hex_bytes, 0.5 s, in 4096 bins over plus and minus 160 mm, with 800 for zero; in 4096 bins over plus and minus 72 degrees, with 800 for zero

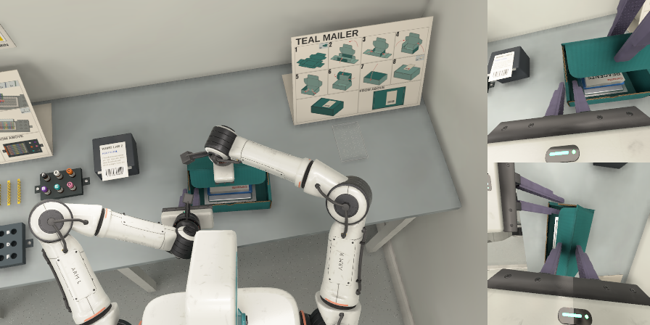R -56 1245 485, -2 99 14, -7 -14 99, 36. L -153 1324 442, -5 71 70, 100 -1 7, 20. Base. Camera 1427, 0 93 38, 100 0 0

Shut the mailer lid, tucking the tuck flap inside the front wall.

7F27568B76FF7F6809C8A8434BF6CD73F6E07DAD1A800800800
